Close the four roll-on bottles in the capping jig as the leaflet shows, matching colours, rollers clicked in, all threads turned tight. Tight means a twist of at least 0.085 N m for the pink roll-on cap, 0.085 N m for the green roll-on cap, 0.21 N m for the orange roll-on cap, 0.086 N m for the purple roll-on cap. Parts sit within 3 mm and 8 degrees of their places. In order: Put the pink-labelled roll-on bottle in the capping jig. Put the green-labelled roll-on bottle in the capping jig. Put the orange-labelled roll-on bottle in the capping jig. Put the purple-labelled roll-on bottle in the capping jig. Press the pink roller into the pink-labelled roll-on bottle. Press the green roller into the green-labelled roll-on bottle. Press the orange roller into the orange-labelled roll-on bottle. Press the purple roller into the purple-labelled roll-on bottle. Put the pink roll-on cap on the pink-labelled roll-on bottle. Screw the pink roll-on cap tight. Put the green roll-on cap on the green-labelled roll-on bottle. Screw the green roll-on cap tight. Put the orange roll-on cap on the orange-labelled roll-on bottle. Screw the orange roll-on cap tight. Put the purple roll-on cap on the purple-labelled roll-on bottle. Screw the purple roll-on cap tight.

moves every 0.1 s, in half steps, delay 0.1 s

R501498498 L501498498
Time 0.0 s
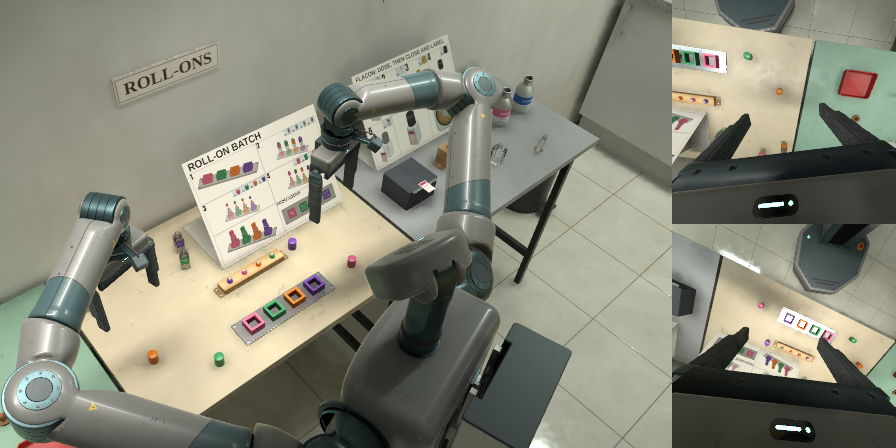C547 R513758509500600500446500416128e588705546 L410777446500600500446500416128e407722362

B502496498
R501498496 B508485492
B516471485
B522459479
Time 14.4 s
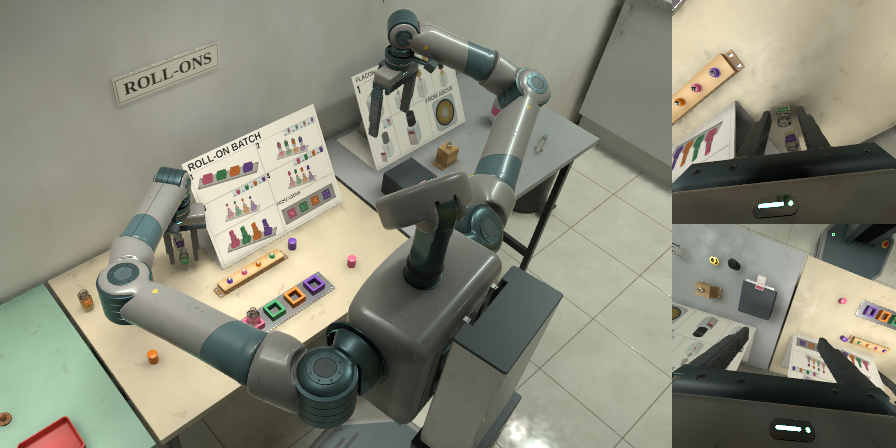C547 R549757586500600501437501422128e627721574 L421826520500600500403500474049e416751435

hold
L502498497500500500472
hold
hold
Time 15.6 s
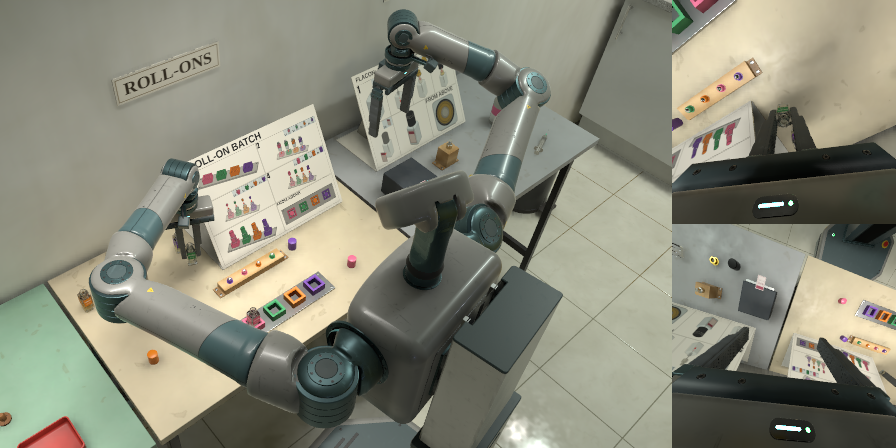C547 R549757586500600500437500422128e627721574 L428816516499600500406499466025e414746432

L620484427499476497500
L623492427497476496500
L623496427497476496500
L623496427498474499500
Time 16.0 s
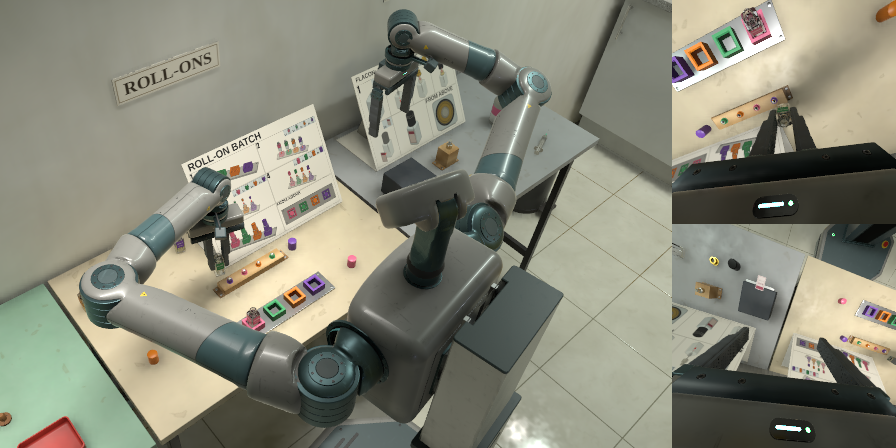C547 R550757585500600500437500422128e627721574 L448813505499600501412500453025e412743427

L623496427498474499500
L623496427498476499500
L620502429499476497500
L610508433499478497500e515506531
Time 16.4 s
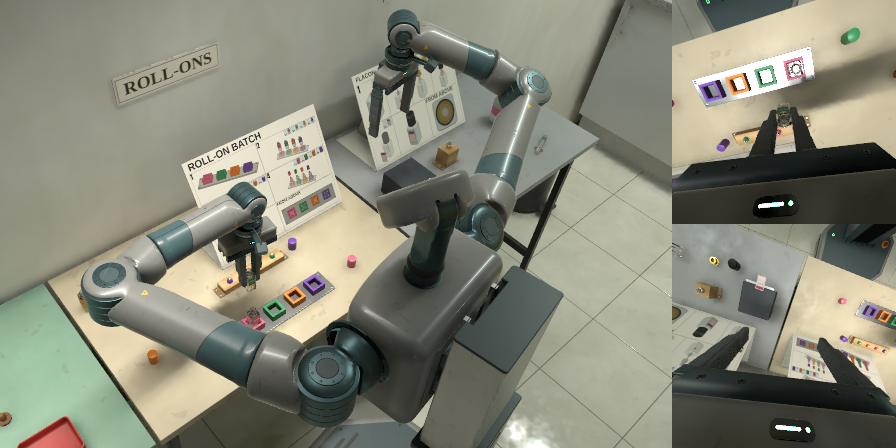C547 R550757586500600500437500422128e627721574 L468813493499600501419500441025e413742428

L583520450499484497500
L552526467
L524524481
hold
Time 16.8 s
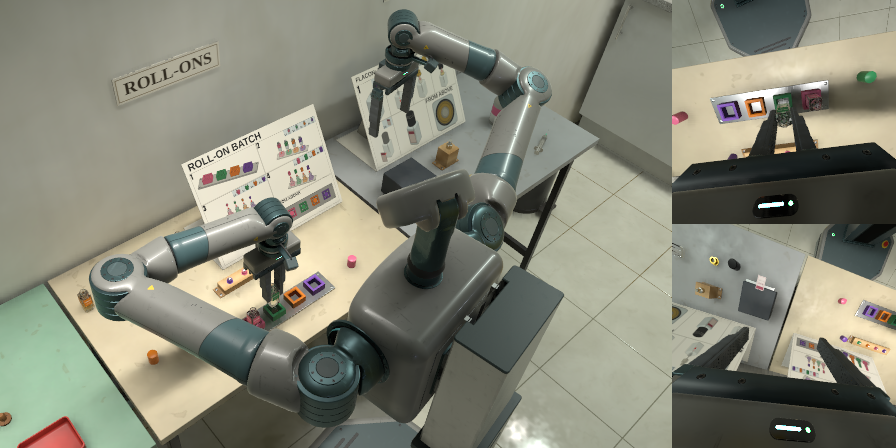C547 R550757586500600500437500422128e627721574 L481816486500600500425500434025e415744432

hold
L501500498
hold
hold
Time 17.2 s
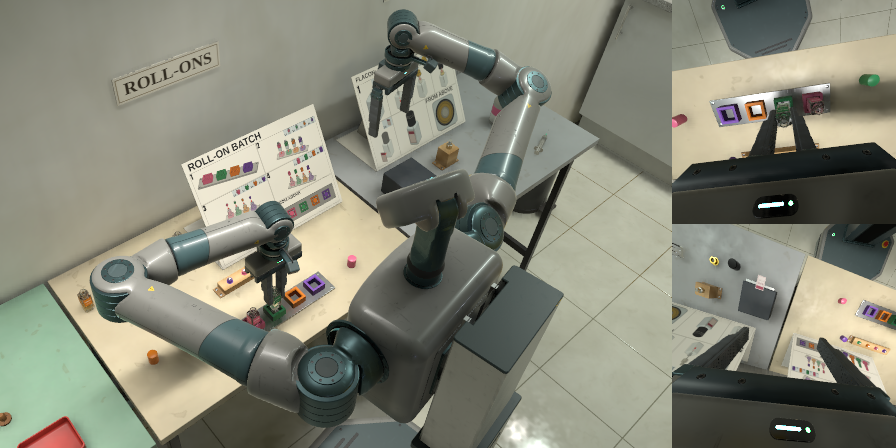C547 R549757586500600501437501422128e627721574 L481817485500600500425500434025e415745432

hold
L501508498
L502518497
L502528497
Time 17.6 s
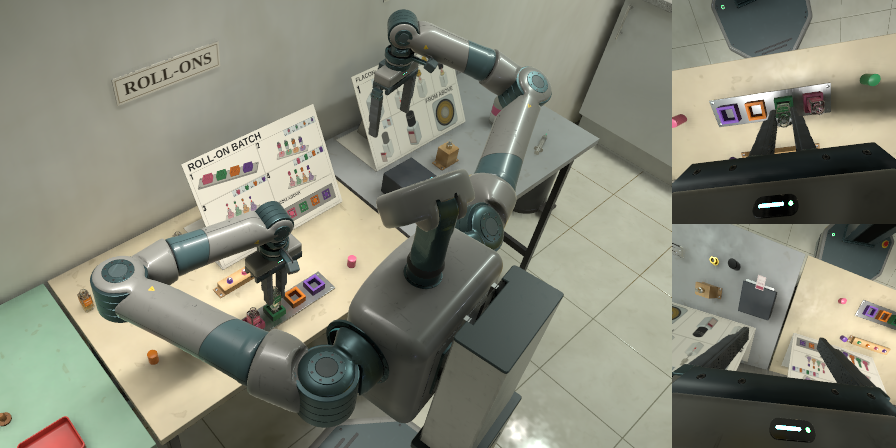C547 R549757586500600501437501422128e627721574 L481818485500600500425500434025e415746433

L499534497
L499530497
L501524498
L501514498
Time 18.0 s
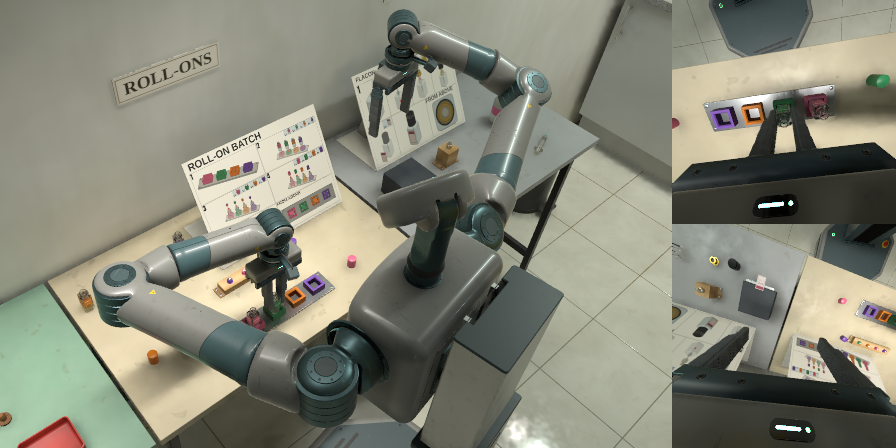C547 R549757586500600501437501422128e627721574 L481823485500600500425500434025e415750433

hold
hold
hold
L501500498500500500513
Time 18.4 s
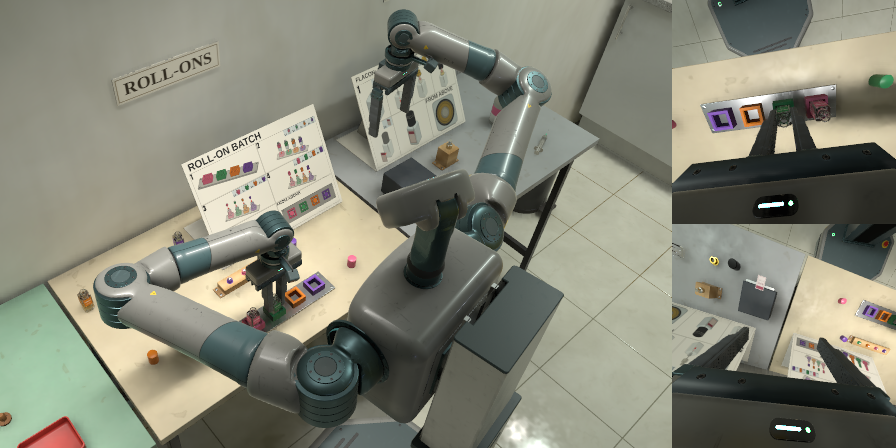C547 R549757585500600501437501422128e627721574 L481825485500600500425500434025e415751433

hold
hold
L500498496
L500482496
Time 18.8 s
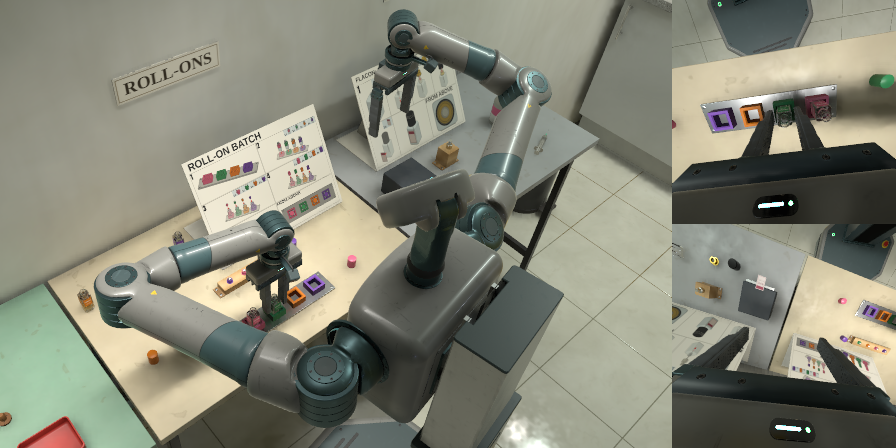C547 R550757586500600500437500422128e627721574 L482825485500600500425500434038e415751433

L500456496
L489424499500492500500
L471400498500474500500
L439400498500460500503
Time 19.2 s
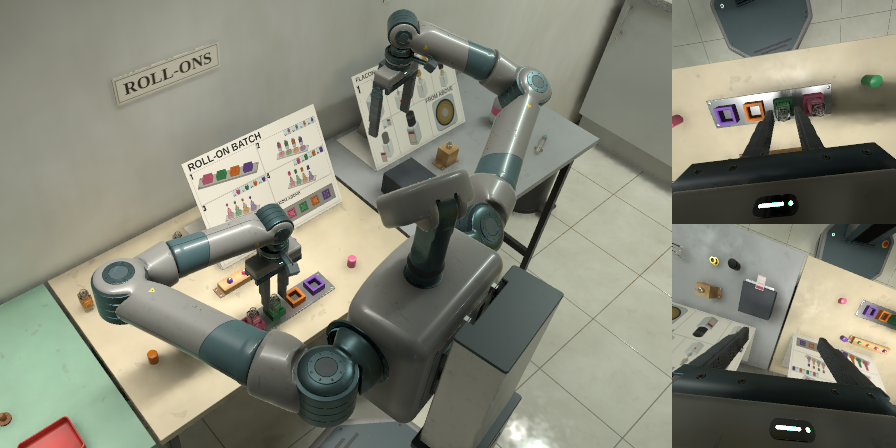C547 R549757586500600501437501422128e627721574 L481817485500600500426500432038e415747433

L404420495500450500500
L379450495500448500500e464468412
L363476495500446500500e469484412
L358490496500446500500e472492414
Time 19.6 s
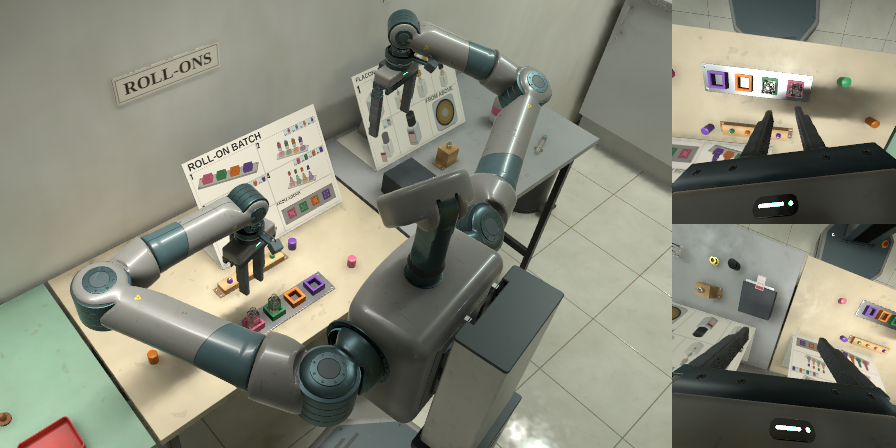C547 R549757585500600501437500422128e627721574 L465805485500600500448500415041e410738422

L355498497500446500500
L355498497502446501503
L354498494501446503500
L354498494501446503500
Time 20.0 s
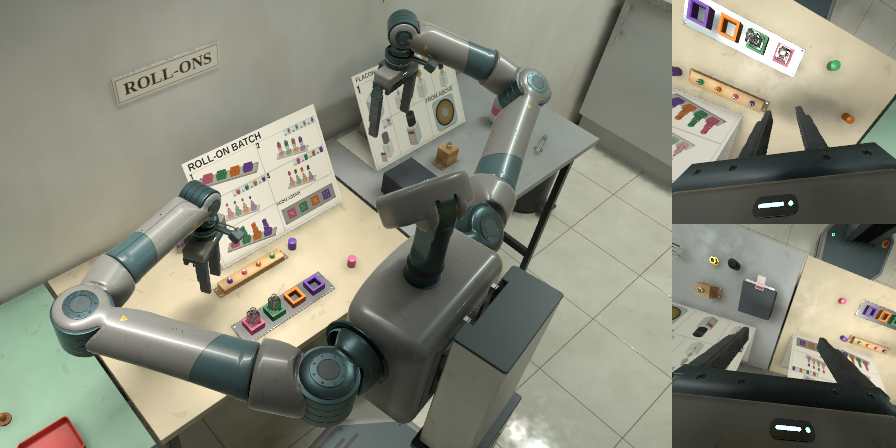C547 R549757586500600501437500422128e627721574 L441804485501600500477500403044e406737408

L354500495499446502500
L356500495500446500500
L356500495502446501500
L356498495501446503504
